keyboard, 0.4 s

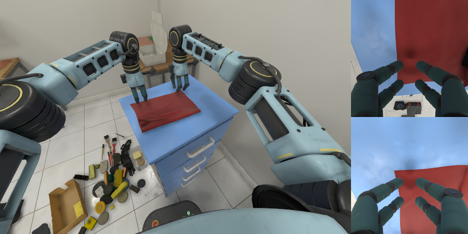R 19 353 511, 0 100 -1, 42 0 -91, 20, tips 19 -18 131, 19 18 131, -19 18 131, -19 -18 131. L -163 351 425, 0 100 0, 43 0 -90, 20, tips 19 18 131, 19 -18 131, -19 -18 131, -19 18 132. Base. Head -15 49. Camera 1348, 0 75 66, 100 0 0

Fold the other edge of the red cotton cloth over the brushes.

R> a2 f26 w4 z7 L> f26 z8
